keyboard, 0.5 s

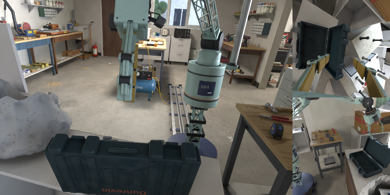R -38 184 451, -2 90 -44, -3 -44 -90, 106. Camera 1396, 2 39 92, 100 -6 0

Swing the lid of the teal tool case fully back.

> r3 w2 z70
